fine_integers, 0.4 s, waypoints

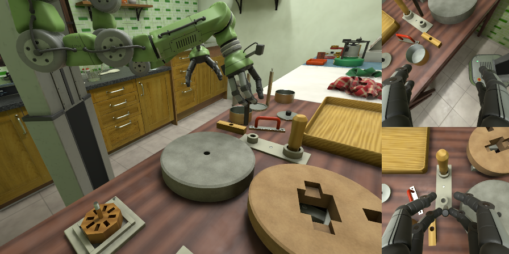R 621 -157 162, 39 -28 -88, -60 -80 -1, 32, tips 18 -24 147, 18 24 147, -18 13 147, -18 -13 147. L 478 136 159, 14 -54 -83, -99 -1 -16, 126, tips 18 74 147, 18 -74 147, -18 -74 147, -18 74 147. Base. Camera 463 -733 366, -6 89 -45, 100 4 -5
62057,-15704,16219,27592,-9179,7084,3222,1842,-2412,14676,1842,2411,14669,-1842,1306,14724,-1842,-1347,14737,47813,13642,15918,19194,-19844,7294,12610,1842,7402,14657,1842,-7409,14653,-1842,-7409,14653,-1842,7409,14653,0,0,0

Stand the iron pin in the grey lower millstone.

50673,-24763,18240,23667,-15114,5977,3251,1842,-2405,14678,1842,2427,14708,-1842,164,14280,-1842,-183,14286,47787,13596,15943,19204,-19858,7300,12610,1842,7402,14656,1842,-7410,14652,-1842,-7410,14652,-1842,7410,14652,2,0,-1
